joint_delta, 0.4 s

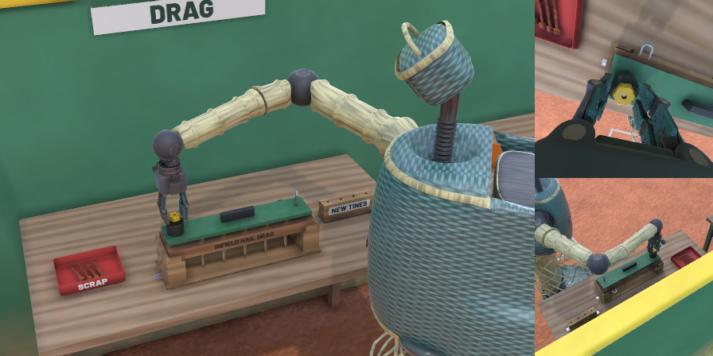R joints 97 37 78 94 -84 -83 -74, 801 -129 980, -1 0 -100, -76 -65 1, 44. Torso joints 673. Camera 27 1431 2116, 25 -82 -51, -96 -29 0

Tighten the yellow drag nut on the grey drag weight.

R502501496502502505659462
